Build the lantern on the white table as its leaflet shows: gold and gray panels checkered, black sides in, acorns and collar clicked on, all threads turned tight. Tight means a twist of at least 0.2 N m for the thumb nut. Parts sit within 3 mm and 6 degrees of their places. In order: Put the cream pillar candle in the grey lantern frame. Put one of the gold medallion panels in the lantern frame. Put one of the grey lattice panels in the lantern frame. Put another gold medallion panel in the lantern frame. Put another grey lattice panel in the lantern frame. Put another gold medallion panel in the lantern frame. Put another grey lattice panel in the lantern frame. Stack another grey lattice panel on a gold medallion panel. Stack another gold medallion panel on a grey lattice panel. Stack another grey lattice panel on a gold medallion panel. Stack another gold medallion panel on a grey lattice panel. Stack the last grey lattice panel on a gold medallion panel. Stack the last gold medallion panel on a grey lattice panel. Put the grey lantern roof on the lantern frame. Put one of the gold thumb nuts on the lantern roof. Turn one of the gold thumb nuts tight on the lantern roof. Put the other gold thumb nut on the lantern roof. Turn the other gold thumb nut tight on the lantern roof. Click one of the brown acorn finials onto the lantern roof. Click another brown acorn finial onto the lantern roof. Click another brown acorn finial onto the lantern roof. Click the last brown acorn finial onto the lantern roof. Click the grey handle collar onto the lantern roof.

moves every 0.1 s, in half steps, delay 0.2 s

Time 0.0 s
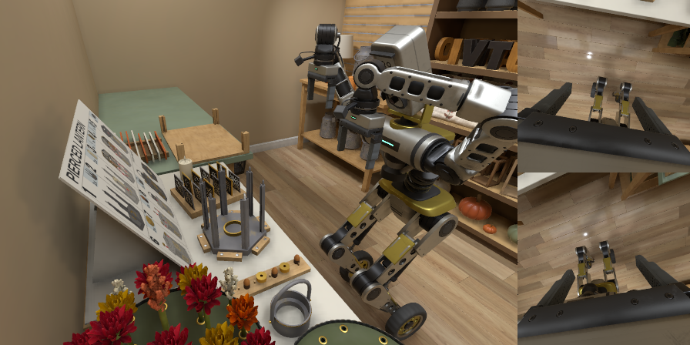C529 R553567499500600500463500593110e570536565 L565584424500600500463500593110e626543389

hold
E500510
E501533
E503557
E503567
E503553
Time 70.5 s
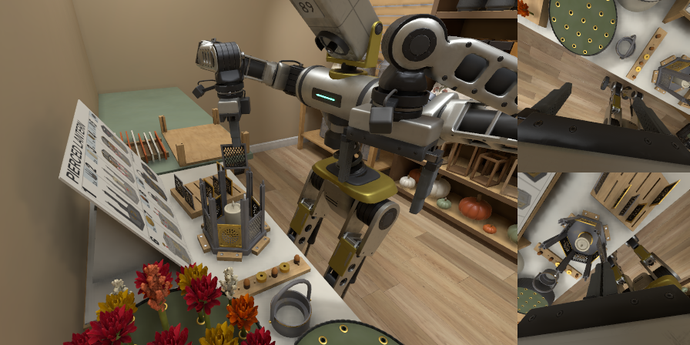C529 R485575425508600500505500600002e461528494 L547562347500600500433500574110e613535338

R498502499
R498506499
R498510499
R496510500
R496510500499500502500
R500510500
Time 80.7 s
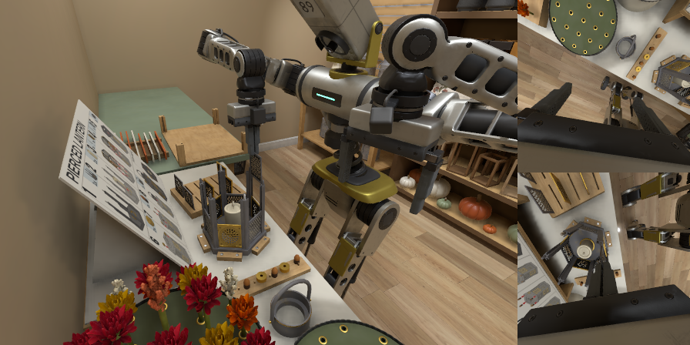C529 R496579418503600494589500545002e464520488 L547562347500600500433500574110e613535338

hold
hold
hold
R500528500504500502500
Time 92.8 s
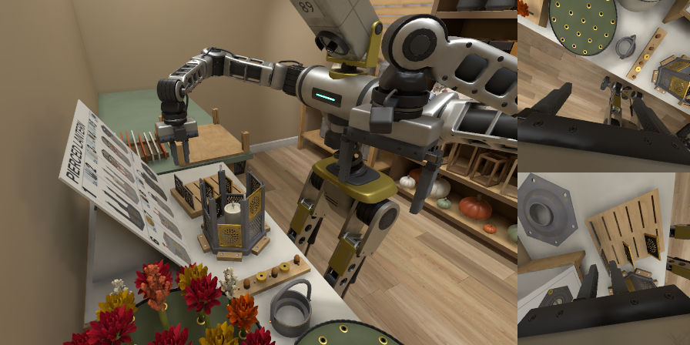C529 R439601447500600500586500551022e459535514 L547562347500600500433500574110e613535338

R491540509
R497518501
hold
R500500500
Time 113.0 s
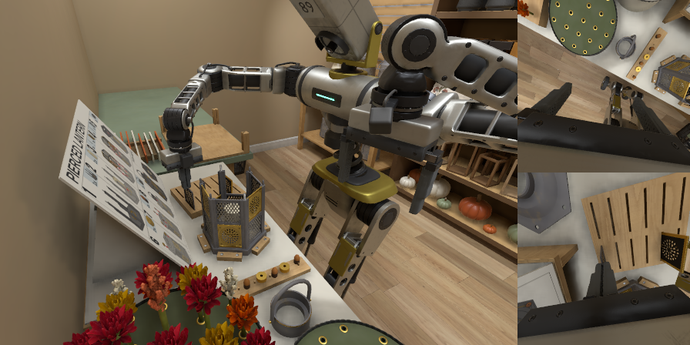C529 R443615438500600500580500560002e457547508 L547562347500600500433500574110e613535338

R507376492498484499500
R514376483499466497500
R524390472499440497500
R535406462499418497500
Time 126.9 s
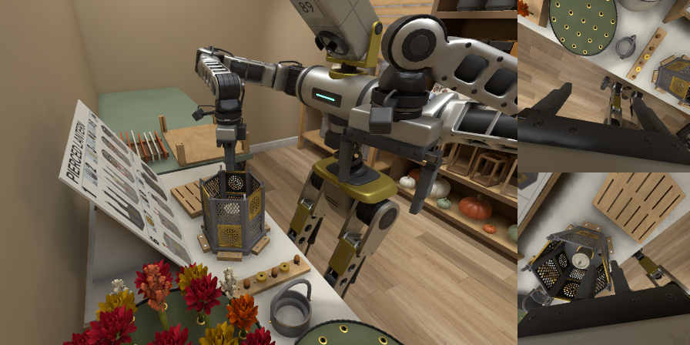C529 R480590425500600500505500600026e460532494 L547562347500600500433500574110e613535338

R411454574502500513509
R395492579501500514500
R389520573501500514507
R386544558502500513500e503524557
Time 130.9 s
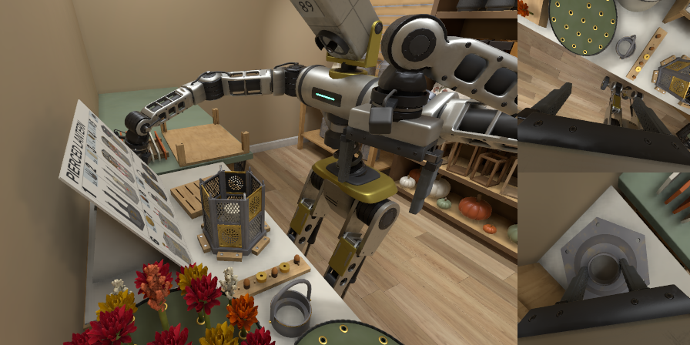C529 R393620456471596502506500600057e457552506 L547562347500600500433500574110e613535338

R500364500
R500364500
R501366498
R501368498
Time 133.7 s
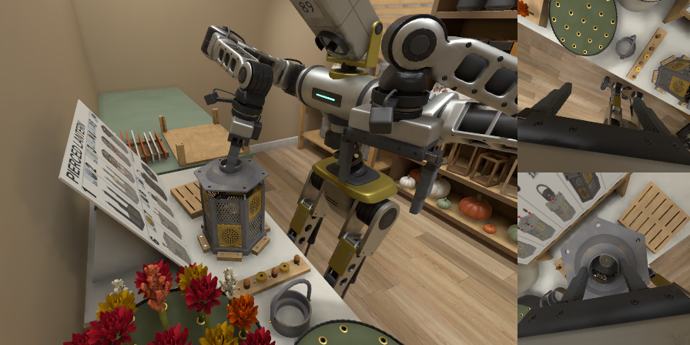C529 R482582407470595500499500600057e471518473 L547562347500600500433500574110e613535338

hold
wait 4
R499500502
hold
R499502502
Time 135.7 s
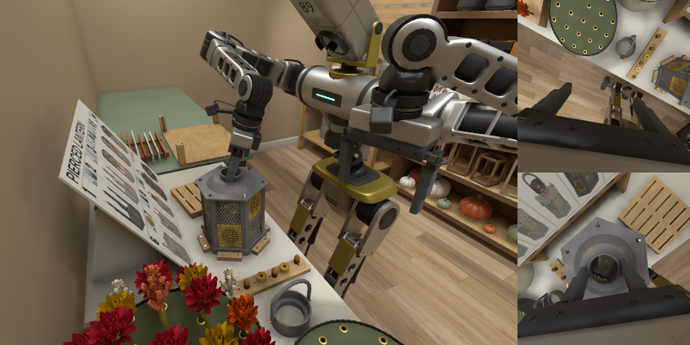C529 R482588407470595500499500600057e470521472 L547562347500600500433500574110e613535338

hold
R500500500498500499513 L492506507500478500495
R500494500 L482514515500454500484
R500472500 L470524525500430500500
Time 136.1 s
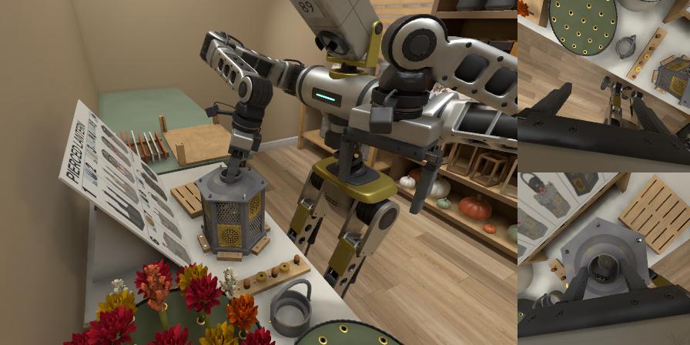C529 R482588407470596500499500600062e469521472 L546563347500600500429500570106e613534338

R498448508500500500497 L465530531500412500490
R491438541500500496500 L462532532500402500500e473468499
R483442580500500491496 L461530533499400502489e468466501
R475456607500500491500 L460530535499400502500e465468501
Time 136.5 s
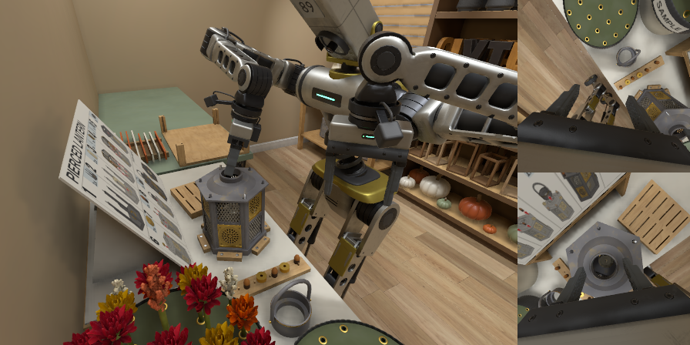C529 R482581409471596499499500600067e470519474 L540568352501600500403501526084e609531337

R473474620501500489496e481496629 L460532535501400503490e461474501
R473482624502500488500e488508637 L461532533501398503500e457478499
R473482624502500488496e497518638 L461532533499398502489e449486497
R473480624500500488500e511526638 L460534535500400500500
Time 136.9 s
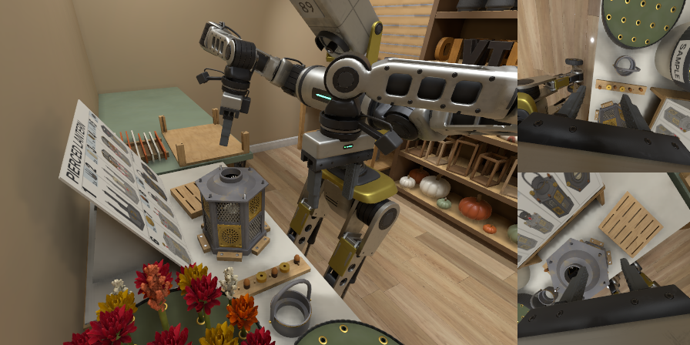C529 R475572435479598499499501600059e465516504 L531576360500600500416500445063e599523337

R472480626501500489497e521534635 L460538535502400501490
R472482626502500488500e533540628 L459550532499398502500
R473482624502500488496 L462568532499400502493e436506499
R473482624502500488500 L467592527499412502500e434528496
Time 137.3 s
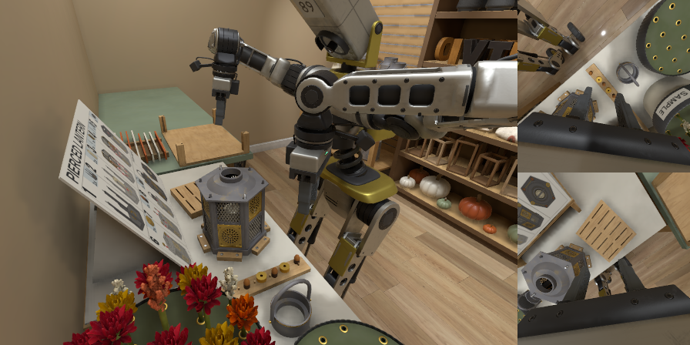C529 R469568462488599499498501600052e468523533 L522584368501600500476500403042e586519338

R474480622502500488497 L474614522501430503500e439548491
R475482612501500489500 L483622514501458503500e448556492
R478486598502500492500 L492616507500482500500e464568487
R484490575502500492500 L499596502500494500500e475564491
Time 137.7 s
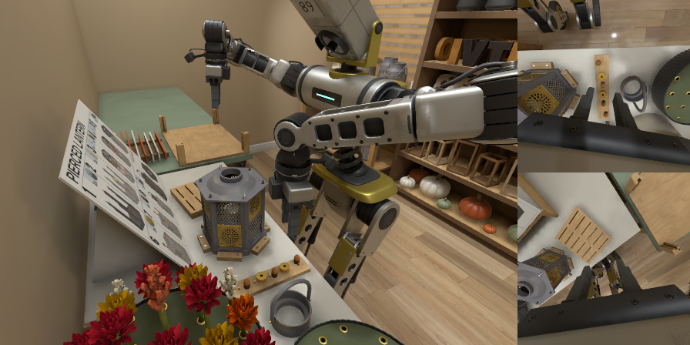C529 R464564484496600499498501600045e477531550 L516604372500600500525500403035e576524336

R487492552 L501574498e484542496
R492496527 L501544498
L500518500
L499504497
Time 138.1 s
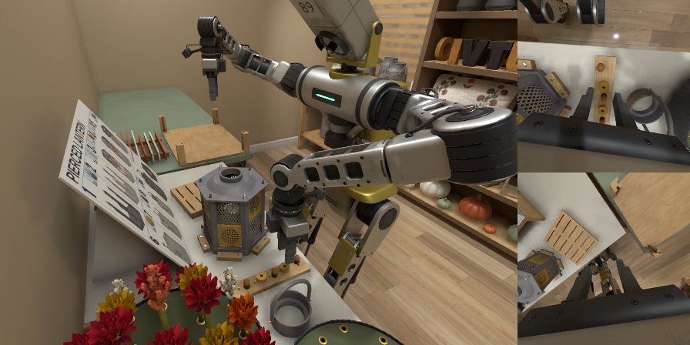C529 R460562498500600499498501600045e484538559 L516623373501600500529500404035e569536335

R500500500501502498500 L501502498
hold
R500500500500500500500
hold
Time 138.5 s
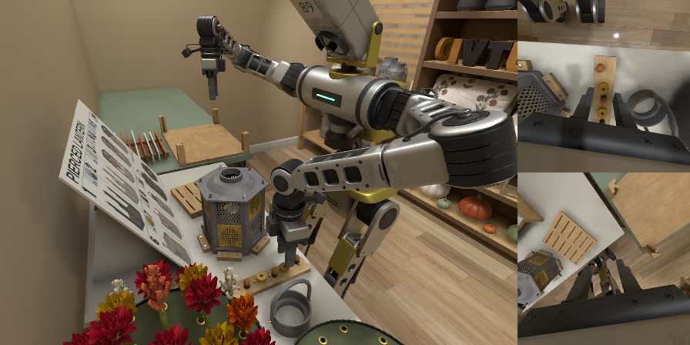C529 R460562499500600500499500600045e484538559 L516624373500600500529500404035e568537335

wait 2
L497516501
L497532501499500502500e491526500
L500538500e497534496
L501530498e502530496
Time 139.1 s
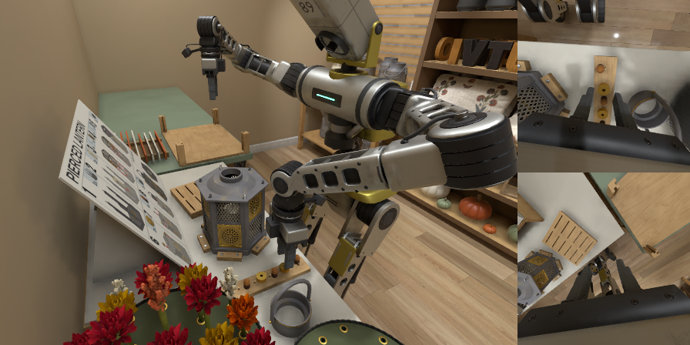C529 R460562499500600500499500600045e484538559 L515626373500600500529500404035e568538335

L500518500
L500506500500500500479
hold
L500500500
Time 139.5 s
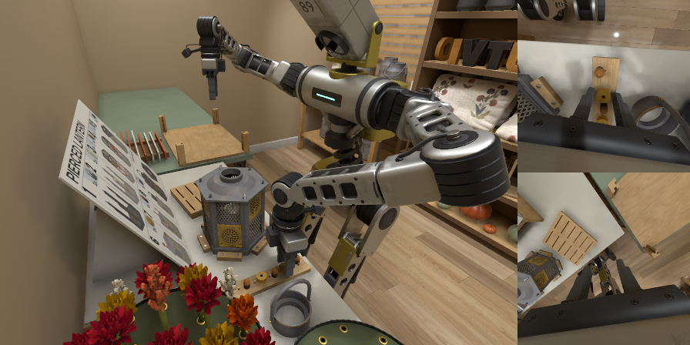C529 R460562499500600500499500600045e484538560 L516632373500600500529500404035e567544334

hold
hold
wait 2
L500474500
L500442500
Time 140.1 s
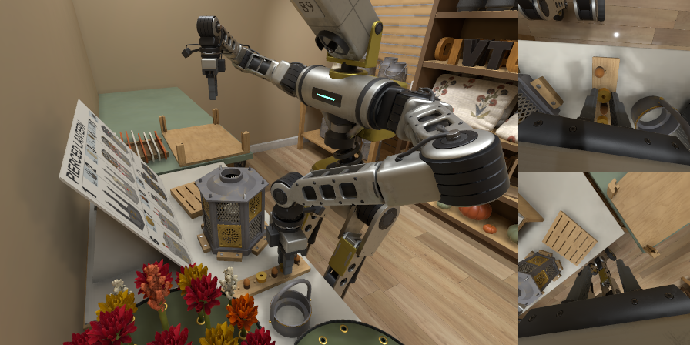C529 R460562499500600500499500600045e484538560 L516632373500600500529500404023e567544334

L500408500
L500388500e527450501
L500376500e528444504
L499372502e524448506
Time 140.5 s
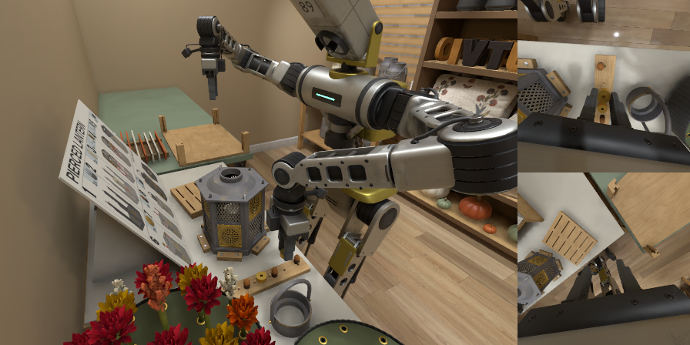C529 R460562499500600500499500600045e484538560 L516617373499600500529500404023e571539334

L492372510501492498500e509448512
L482378520501482498500
L464394544500462500500
L446416569500442500500
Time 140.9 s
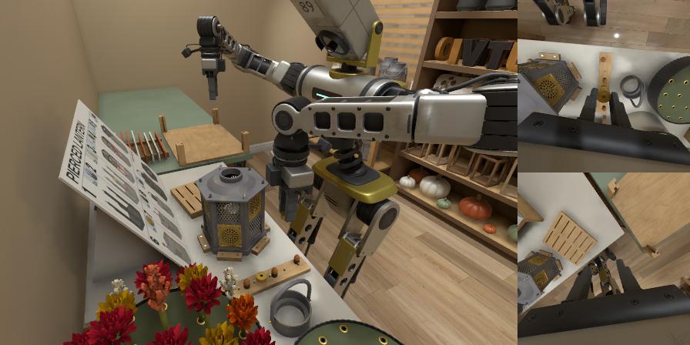C529 R460562499500600500499500600045e484538560 L514590374499600500533500406023e576528335

L433444589498428499500e408438559
L424466597500420500500e403442572
R500500500 L422484601502414501500
L422494601502412501500
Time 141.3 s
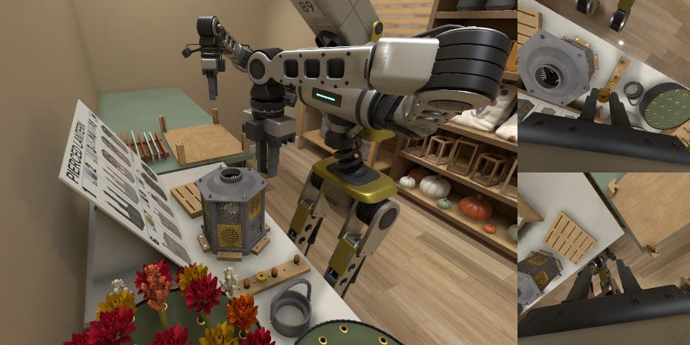C529 R460562499500600500499500600045e484538559 L502574389500600499570499429023e562515344

L421500602499412502500
L422506601499414502500
L427522592501422503500
L436540579501432503500
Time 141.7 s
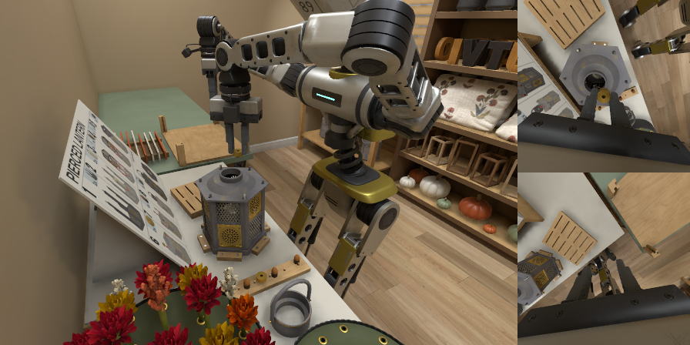C529 R460562499500600500499500600045e484538559 L485573411501600499599499486023e542507363

L459554550501454503500
L480556523502478501500
L493540505502492501500
L497520501
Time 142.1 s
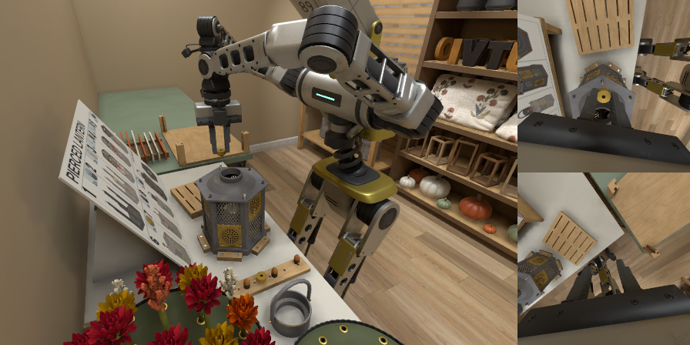C529 R460562499500600500499500600045e484538559 L474581425500600499596500528023e528509380

hold
hold
L499500497
hold
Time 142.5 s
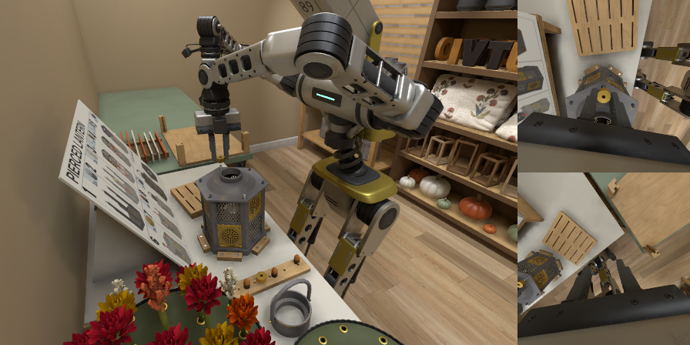C529 R460562499500600500499500600045e484538559 L474585426500600500596500529023e527512381

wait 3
L500502500
L501508503
L501512503
L499512502
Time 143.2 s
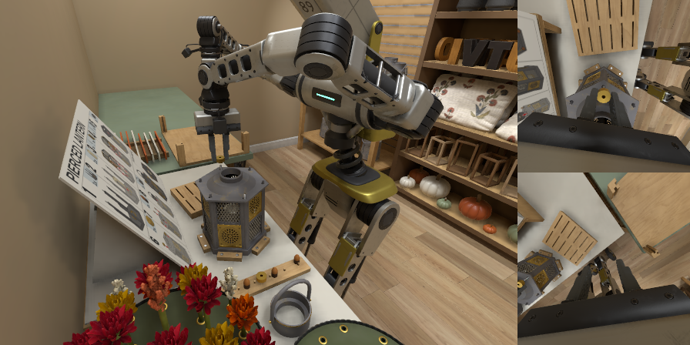C529 R460562499500600500499500600045e484538559 L473585425500600500596500529023e527512381

L500510500
L500510500
L500510500
L500510500
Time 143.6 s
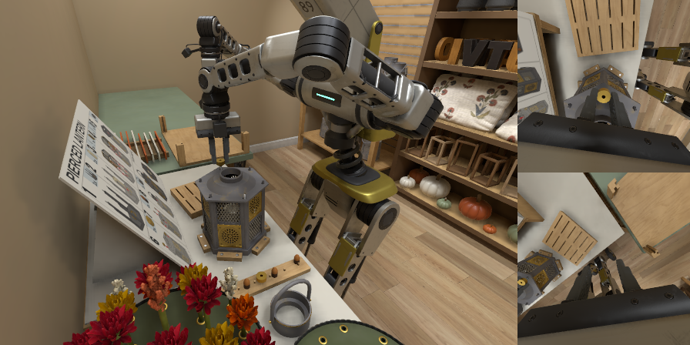C529 R460562499500600500499500600045e484538559 L473588426500600500596500529023e526513381

L500508500
hold
L502502501
hold
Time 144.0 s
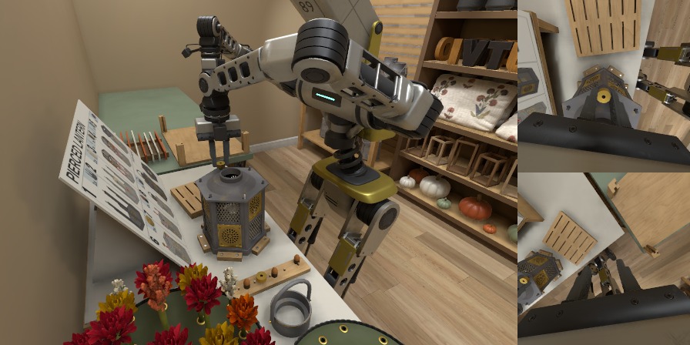C529 R460562499500600500499500600045e484538559 L473590426500600500596500529023e526514381

hold
L502502501500548500500
L502502501500594500500
L502500501500612500500
L500500500500614500500
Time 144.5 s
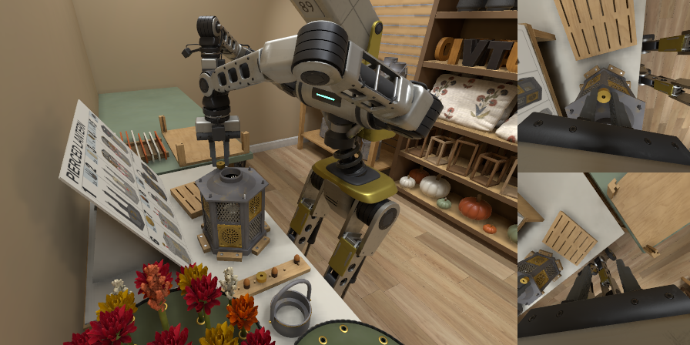C529 R460562499500600500499500600045e484538559 L473590426500600500600500507023e525514380

L500500500501616498500
L500500500501616498500e497520489
L500500500500614500500
L500502500500614500500
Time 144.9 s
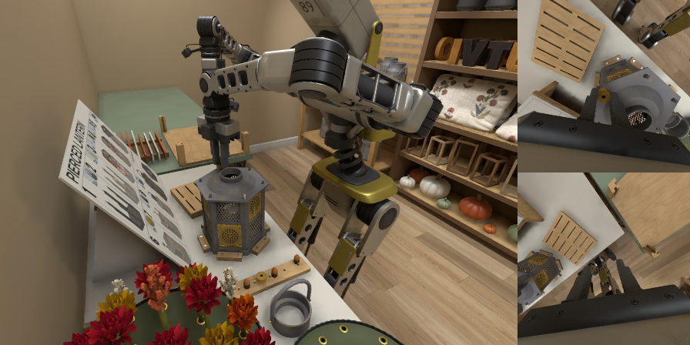C529 R460562499500600500499500600045e484538559 L474590426500600500571500430022e524520377

L500502500500614500500
L500500500500614500500
L500500500500614500500
L499502502500614500500
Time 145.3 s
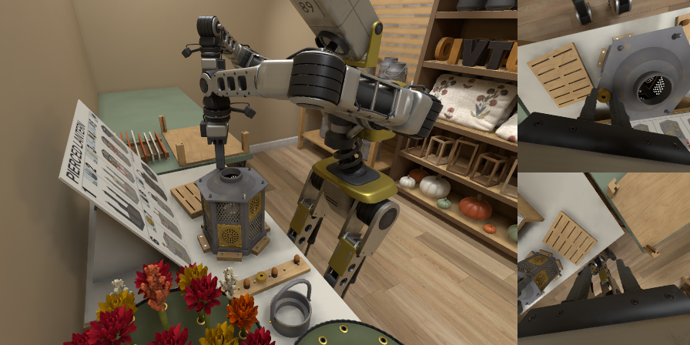C529 R460562499500600500499501600045e484538559 L474590425500600500484500401022e523525374

L499502502500614500500
L499502502501614498500
L499502502501614498500e496514498
L499500502500616500500
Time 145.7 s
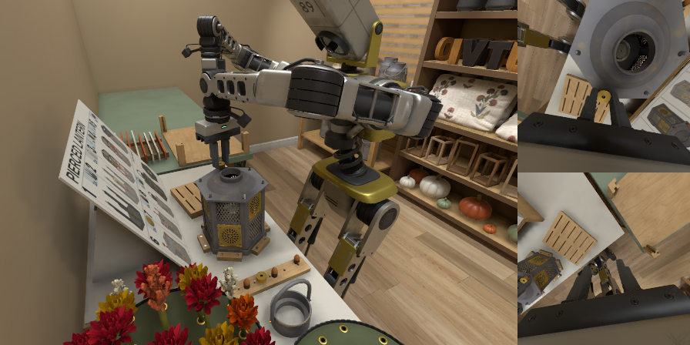C529 R460562499500600500499500600045e484538559 L473590425500600500422500438022e523529373

L499500502500616500500
L499502502500614500500
L501502503500614500500
L501502503500614500500
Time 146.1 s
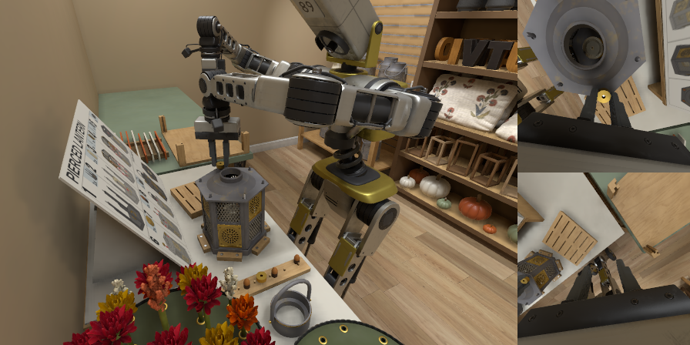C529 R460562499500600500499500600045e484538559 L473590425500600500404500528022e522532372

L501502503501614498500
L501500503501614498500
L501500503500616500500
L501502503500616500500
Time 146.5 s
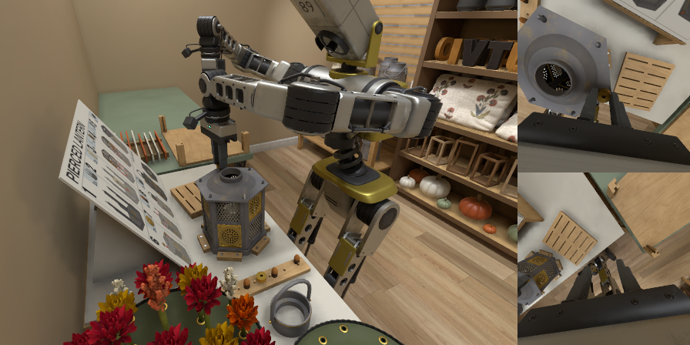C529 R460562499500600500499500600045e484538559 L473590425500600500457500590022e522535372

L501502503500614500500e499500502
L501502503500606500500
L501502503498568499500
hold
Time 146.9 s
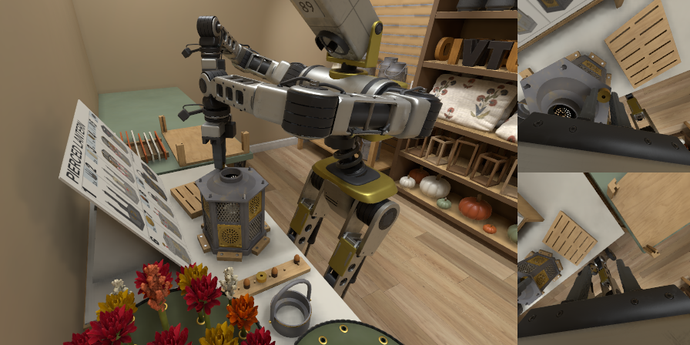C529 R460562499500600500499500600045e484538559 L473590425500600500529500596022e522536372

L502500501500504500500
hold
hold
L501502503500452500511
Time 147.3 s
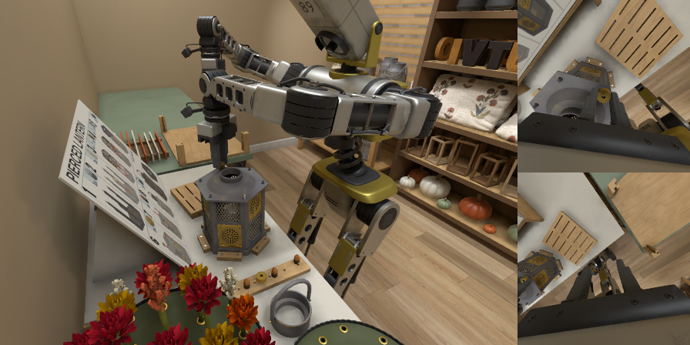C529 R460562499500600500499500600045e484538559 L473590425500600500548500588022e521537372

L501502503500404500500
L500500500500384500500
L501500498500384500500
L499500497500384500500
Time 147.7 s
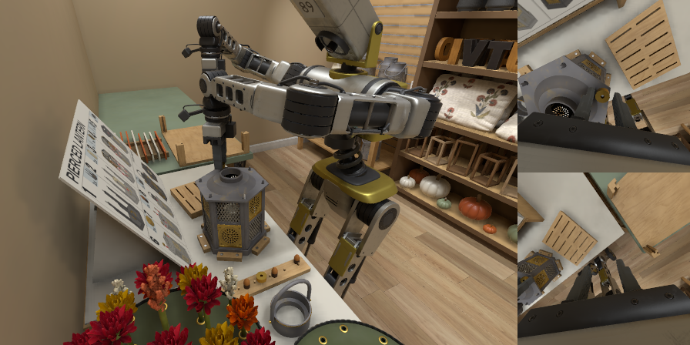C529 R460562499500600500499500600045e484538559 L473590426500600500505500600033e521536372

L498498499500384500500
L500498500502384501500
L502500501499384502500
L500500500500382500500
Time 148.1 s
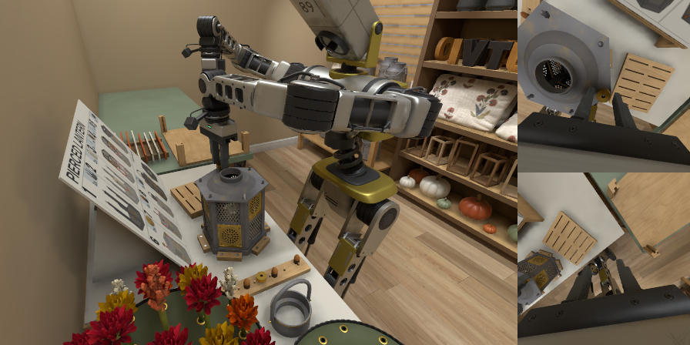C529 R460562499500600500499500600045e484538559 L473590426501600500428500569033e522534372

L499500502500384500500e503482504
L500500500500384500500
L500500500499384502500
L500500500499384502500
